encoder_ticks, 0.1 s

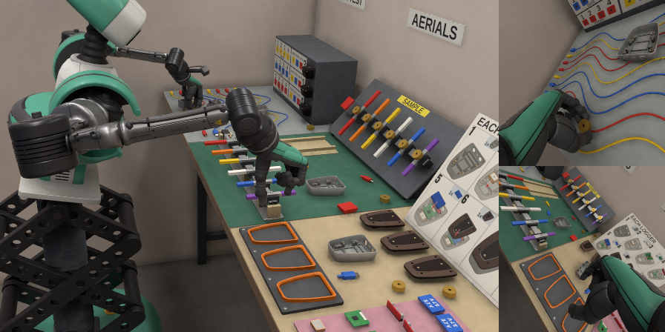R joints 78 116 -54 105 124 -68 -34, 397 -502 173, 0 0 -100, 91 42 0, 32, tips 15 14 125, 15 79 125, 7 44 74, -10 40 66, -21 39 59. L joints 108 102 -101 129 49 -80 83, 426 463 16, 0 0 -100, -62 -78 0, 19, tips 15 -27 125, 24 -60 126, 6 -62 125, -10 -40 66, -22 -39 60. Torso joints 158. Base. Camera 64 -1384 670, 27 86 -42, 96 -28 4
2937,3364,1436,3237,3457,1276,1663,32,15,14,125,15,79,125,7,44,74,-10,40,66,-21,39,59,3280,3210,904,3515,2602,1138,2994,19,15,-27,125,24,-60,126,6,-62,125,-10,-40,66,-22,-39,60,158,0,0,2048

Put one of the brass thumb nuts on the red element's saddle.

2937,3364,1435,3237,3457,1276,1662,32,16,15,124,15,79,126,7,44,74,-10,40,66,-21,39,59,3286,3211,917,3517,2614,1125,2984,2,16,-41,121,23,-53,123,6,-59,123,-10,-40,63,-21,-39,58,158,0,0,2048
